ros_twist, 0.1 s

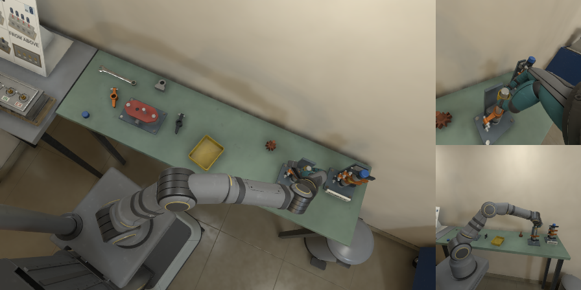R 529 -371 164, 38 33 -86, 66 -75 0, 11, tips 13 22 104, 13 54 105, 6 37 53. Base. Camera 138 -218 1084, 29 13 -95, 58 -81 6

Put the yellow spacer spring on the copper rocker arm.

twist: {linear: {x: 0.000, y: 0.000, z: -0.126}, angular: {x: 0.00, y: 0.00, z: 0.00}}
gripper: {position: 0.000}
thumb: {thumb_x: 0.000, thumb_y: 0.000, thumb_z: 0.000}
index: {index_x: 0.000, index_y: 0.000, index_z: 0.000}
middle: {middle_x: 0.000, middle_y: 0.000, middle_z: 0.000}
cmd_vel: {linear: {x: 0.000, y: 0.000}, angular: {z: 0.00}}
